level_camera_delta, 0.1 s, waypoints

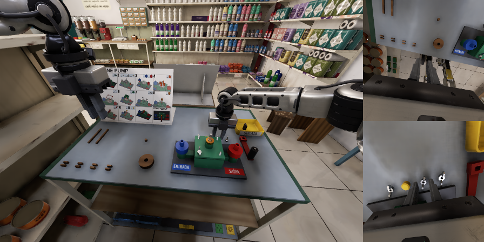R 174 415 412, 0 100 0, 99 0 -12, 27. L -230 190 275, 0 100 1, 100 0 -8, 16. Base. Head -3 38. Camera 452, 0 62 79, 100 0 0

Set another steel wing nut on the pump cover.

R500508501500500500500 L501500500 B500500499 E500499
